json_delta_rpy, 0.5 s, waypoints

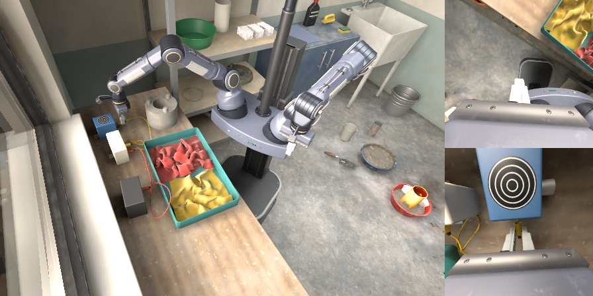R 471 -543 53, 7 -3 -100, -42 -91 0, 12. L 336 273 287, 0 0 -100, 0 -100 0, 0. Base. Camera 1069 400 1042, -58 -33 -75, -57 82 8

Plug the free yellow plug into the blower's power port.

{"right": {"position": {"x": 17.7, "y": -7.9, "z": -0.2}, "rotation": {"roll": -0.1, "pitch": -0.1, "yaw": 0.5}, "grip": 0.00}, "base": {"forward": 0.2, "left": -0.1, "turn_left": 0.0}}
